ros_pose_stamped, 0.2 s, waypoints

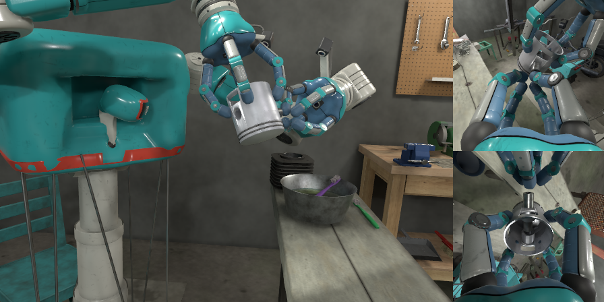R 549 21 297, 51 0 -86, 60 -71 36, 54, tips 0 -37 122, 37 0 122, 0 30 122, -30 0 122. L 567 94 276, 15 -97 -20, -69 -24 68, 9, tips 0 11 123, 11 0 123, 0 -11 123, -11 0 123. Camera 888 -312 331, -74 64 -21, 65 76 4
right_pose: {position: {x: 0.5490, y: 0.0207, z: 0.2970}, orientation: {x: 0.892, y: 0.365, z: 0.248, w: 0.099}}
right_gripper: {position: 0.0539}
right_thumb: {thumb_x: 0.0000, thumb_y: -0.0369, thumb_z: 0.1222}
right_index: {index_x: 0.0367, index_y: 0.0000, index_z: 0.1224}
right_middle: {middle_x: 0.0000, middle_y: 0.0303, middle_z: 0.1222}
right_ring: {ring_x: -0.0304, ring_y: 0.0000, ring_z: 0.1222}
left_pose: {position: {x: 0.5671, y: 0.0940, z: 0.2764}, orientation: {x: 0.732, y: -0.250, z: 0.292, w: 0.562}}
left_gripper: {position: 0.0094}
left_thumb: {thumb_x: 0.0000, thumb_y: 0.0113, thumb_z: 0.1232}
left_index: {index_x: 0.0107, index_y: 0.0000, index_z: 0.1228}
left_middle: {middle_x: 0.0000, middle_y: -0.0115, middle_z: 0.1232}
left_ring: {ring_x: -0.0112, ring_y: 0.0000, ring_z: 0.1233}

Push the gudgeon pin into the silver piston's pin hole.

right_pose: {position: {x: 0.5489, y: 0.0207, z: 0.2975}, orientation: {x: 0.892, y: 0.365, z: 0.248, w: 0.099}}
right_gripper: {position: 0.0389}
right_thumb: {thumb_x: 0.0000, thumb_y: 0.0001, thumb_z: 0.1042}
right_index: {index_x: -0.0124, index_y: -0.0080, index_z: 0.0904}
right_middle: {middle_x: 0.0100, middle_y: -0.0057, middle_z: 0.1013}
right_ring: {ring_x: 0.0056, ring_y: -0.0110, ring_z: 0.1021}
left_pose: {position: {x: 0.5657, y: 0.0907, z: 0.2753}, orientation: {x: 0.732, y: -0.250, z: 0.292, w: 0.562}}
left_thumb: {thumb_x: 0.0000, thumb_y: 0.0114, thumb_z: 0.1233}
left_index: {index_x: 0.0108, index_y: 0.0000, index_z: 0.1228}
left_middle: {middle_x: 0.0000, middle_y: -0.0116, middle_z: 0.1231}
left_ring: {ring_x: -0.0113, ring_y: 0.0000, ring_z: 0.1233}
